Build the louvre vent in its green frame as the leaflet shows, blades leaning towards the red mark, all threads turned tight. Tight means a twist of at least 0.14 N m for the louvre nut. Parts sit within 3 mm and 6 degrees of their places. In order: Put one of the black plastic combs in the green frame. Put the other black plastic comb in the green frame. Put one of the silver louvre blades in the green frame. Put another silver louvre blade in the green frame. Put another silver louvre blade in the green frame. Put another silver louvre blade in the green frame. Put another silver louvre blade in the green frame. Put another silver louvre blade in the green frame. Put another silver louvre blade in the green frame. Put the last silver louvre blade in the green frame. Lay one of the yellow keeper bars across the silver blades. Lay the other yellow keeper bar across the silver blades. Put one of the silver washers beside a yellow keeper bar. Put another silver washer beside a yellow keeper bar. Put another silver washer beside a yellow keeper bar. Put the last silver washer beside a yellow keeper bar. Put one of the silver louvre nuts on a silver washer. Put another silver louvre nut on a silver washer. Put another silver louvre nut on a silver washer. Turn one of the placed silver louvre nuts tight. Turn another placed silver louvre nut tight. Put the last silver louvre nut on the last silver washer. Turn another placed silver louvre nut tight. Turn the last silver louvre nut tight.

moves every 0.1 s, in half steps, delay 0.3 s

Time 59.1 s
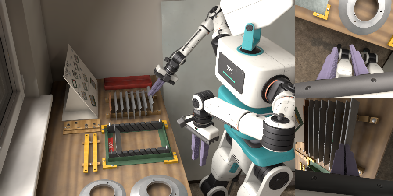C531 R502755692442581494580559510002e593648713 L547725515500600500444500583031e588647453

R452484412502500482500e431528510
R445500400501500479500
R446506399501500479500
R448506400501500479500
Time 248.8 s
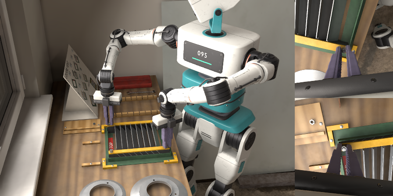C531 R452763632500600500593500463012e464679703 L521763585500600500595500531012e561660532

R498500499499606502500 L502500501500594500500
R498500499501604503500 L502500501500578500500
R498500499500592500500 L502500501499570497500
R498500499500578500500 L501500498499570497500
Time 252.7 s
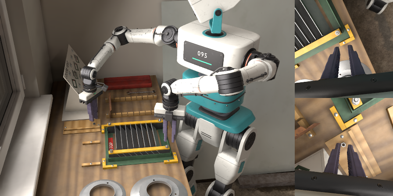C531 R429767648500600500447500415018e467677709 L523746574500600500600500493021e571645525

L506490473500424500500e518486490
L506490473500422500500e516488494
L505490474500422500500e520484491
L505490474500422500500
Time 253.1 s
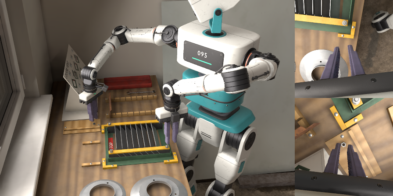C531 R429767648500600501447500415018e466676708 L525744568500600500587500550021e575642523

L504488472500424500500
L504490472500424500500
L506490473498422499500
L506490473498422499500e514480500
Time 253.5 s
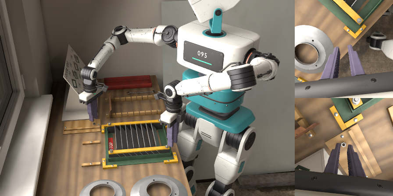C531 R429767648500600501447500415018e466676708 L526742562500600500544500590021e579639521

L506488473500424500500e517480499
L504488472500424500500e519482496
L504490472500422500500e516484498
L504490472500422500500
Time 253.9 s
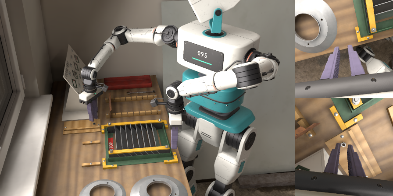C531 R429767648500600501447500415018e466676708 L527740557500600500494500600021e582636521

L505490474500424500500
L505490474498428499500
L505490477498434499500
L504492483500452500500
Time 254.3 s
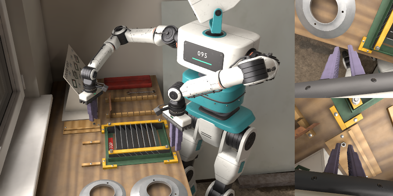C531 R429767648500600501447500415018e466676708 L528737550500600501434500575021e587632520

L502496489500470500500
L500500496500486500500
L500500500
hold
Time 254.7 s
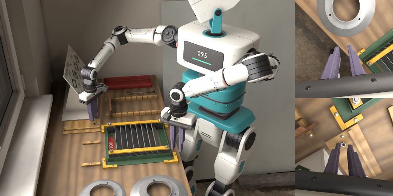C531 R429767648500600501447500415018e466676708 L529735546500600500409500540021e589630520

hold
R502512501
R502522501
R502528501
R500528500
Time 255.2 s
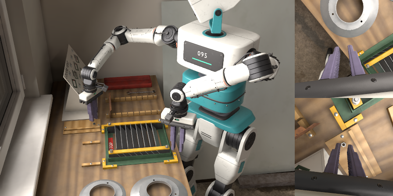C531 R429767648500600501447500415018e466676708 L529735545500600500407500537021e589630520

R500522500
R500516500
hold
hold
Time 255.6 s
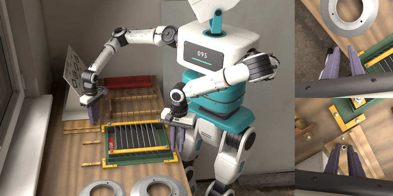C531 R430774648500600501447501415018e466679707 L529735545500600500407500537021e589630520

R500500500
hold
R500500500498502499482
hold
R500500500500500500500
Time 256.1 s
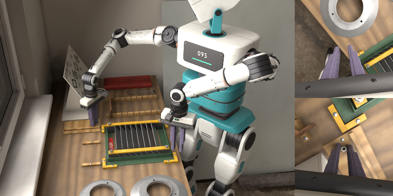C531 R430775648500600501447500415018e466679707 L529735545500600500407500537021e589630520

R500500500
hold
hold
R500498500
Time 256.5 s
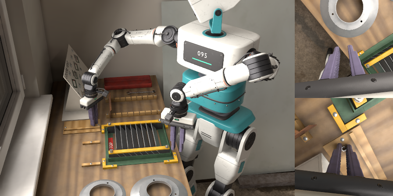C531 R430775648500600500447500415012e466679707 L529735545500600500407500537021e589630520

R500486500
R500470500500496500500
R500462500500478500500
R500460500500456500500
R500454500500430500500
R504448498500408500500
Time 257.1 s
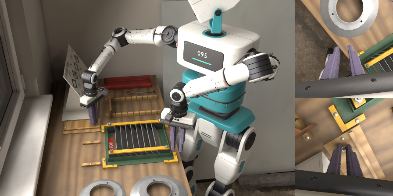C531 R430771648500600500450500414012e466677708 L529735545500600500407500537021e589630520

R516450489501396498500
R530458479501392498500
R553476463500390500500
R573488450500388500500
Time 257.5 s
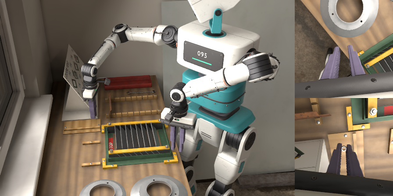C531 R430760647500600500505500400012e467673710 L529735545500600500407500537021e589630520

R582492443500388500500
R583494442500390500500
R585494443501390498500e484524466
R585494443501390498500
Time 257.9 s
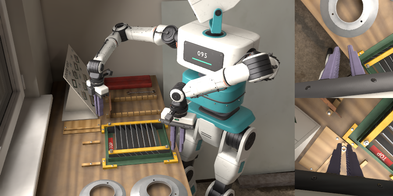C531 R441755640500600500571500430012e466673710 L529735545500600500407500537021e589630520

R582492443500390500500
R584494444498390499500
R584494444499390497500
R582494443501390498500
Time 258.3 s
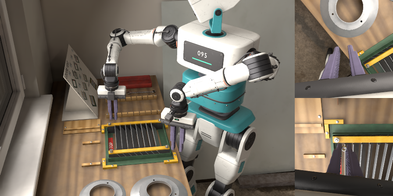C531 R460754628500600500600500507012e463679702 L529735545500600500407500537021e589630520

R583494442500390500500
R583494442498390499500
R584492444498388499500
R584492444500388500500
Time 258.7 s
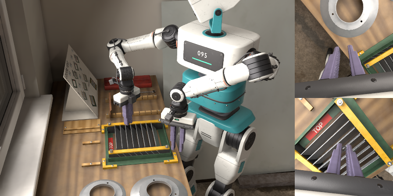C531 R480752614500600500553500585012e460690684 L529735545500600500407500537021e589630520

R582494443500390500500
R583494442498390499500
R585492443498390499500
R584492444498390499500
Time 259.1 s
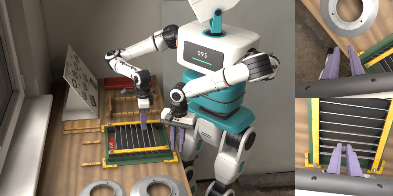C531 R497751604500600500481500598012e460694668 L529735545500600500407500537021e589630520

R582492443498390499500
R581494445498390499500
R569498452499390497500
R553502463499394497500
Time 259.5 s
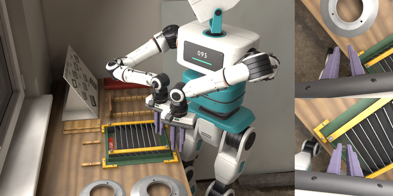C531 R517749590500600500409500542012e466694638 L529735545500600500407500537021e589630520

R529506481498404499500
R510510495498418499500
R501510498498444499500
R498508499500466500500
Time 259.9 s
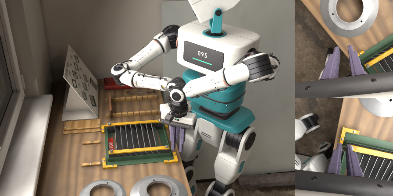C531 R531749580500600500407500462012e471689625 L529735545500600500407500537021e589630520

R499504502500484500500
hold
R500498500500500500500
hold
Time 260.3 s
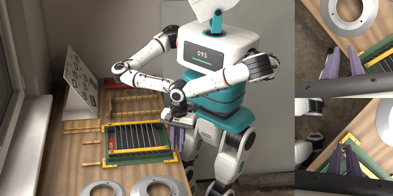C531 R532751580500600500428500431012e471688625 L529735545500600500407500537021e589630520

hold
B500500495
B499500486
B498500474
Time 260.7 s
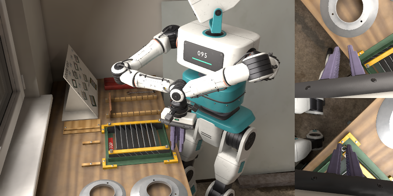C531 R532751580500600500428500430012e471688625 L529735545500600500407500537021e589630520

R499500502 B498500464
L499500502 B497500455
B497500447
L499500502 B496500439
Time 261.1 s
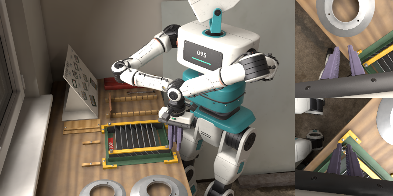C531 R529751584500600500425500434012e471688633 L525735549500600500409500542021e581630520

R499500502 B496500432
B496501428
B496501424
L500500500 B495500422
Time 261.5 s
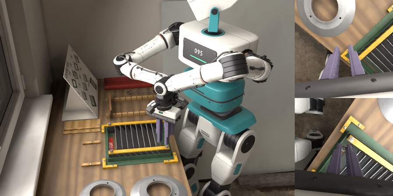C531 R522751595500600500414500448012e473688655 L512735561500600500418500557021e561630524

B495500422
B495500423
B496500425
B496500428
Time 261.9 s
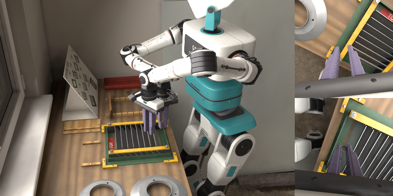C531 R516751611500600500405500470012e483688681 L498735581500600500433500575021e537630533

B496501433
B496501440
L501500498500500500500 B497500448
B497500456
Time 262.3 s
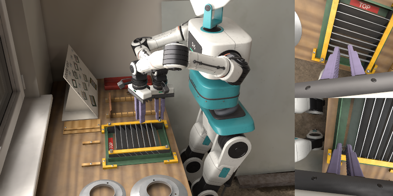C531 R514751628500600500400500492012e497688704 L490735603500600500452500588021e517630547

B498500465
B499500476
R499500497 L499500497 B499500487
hold
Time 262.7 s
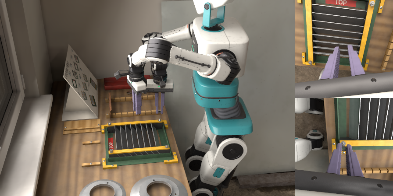C531 R515751640500600499400500507012e508688716 L487735619500600500466501594021e507630558

hold
hold
hold
hold
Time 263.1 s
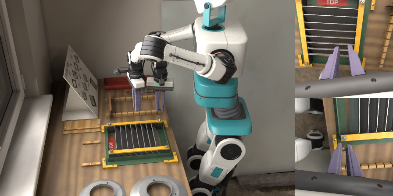C531 R515751642500600500401500511012e510688717 L487735622500600500469500595021e505630560

R500514500
R500530500
R501536498
R501532498500498500500
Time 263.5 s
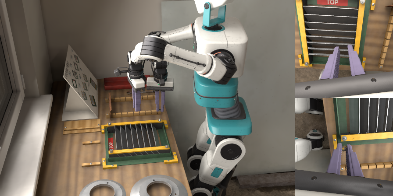C531 R515752642500600500401500510012e510688717 L487735622500600500469500595021e505630560

R500518500
R500506500
hold
hold
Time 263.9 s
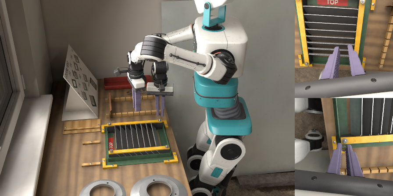C531 R515758642500600500400500510012e512691717 L487735622500600500469500595021e505630560

R499502490
R498506482
R498512484
R498514492
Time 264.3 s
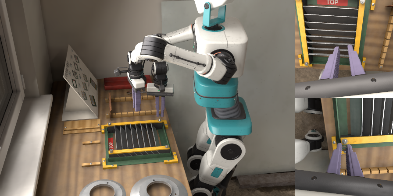C531 R515759641500600500400500510012e511691716 L487735622500600500469500595021e505630560

R499512497
R500510500
R500506500
hold
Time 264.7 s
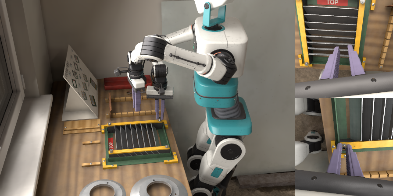C531 R515761639500600500400500510012e511693714 L487735622500600500469500595021e505630560

R500500500
hold
R500500500500508500500 L498500499500498500497
R500500500500548500500 L494502491500492500500
R500500500500590500500 L485504479500482500500
